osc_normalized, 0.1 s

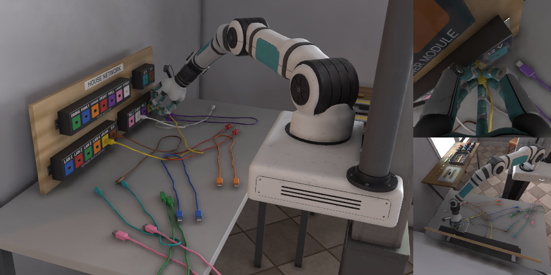R 706 -534 66, 65 1 -76, -76 -1 -65, 21, tips 0 -19 144, 15 -4 147, 12 14 144, -11 14 144, -15 -5 146. Base. Camera -10 988 707, 29 -86 -41, -94 -33 3

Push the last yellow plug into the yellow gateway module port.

[-0.007, -0.003, -0.002, 0.002, -0.117, -0.007, 0.72, 0.000, 0.000, 0.000, 0.000, 0.000, 0.000, 0.000, 0.000, 0.000, 0.000, 0.000, 0.000, 0.000, 0.000, 0.000, 0.000, 0.000, 0.000]
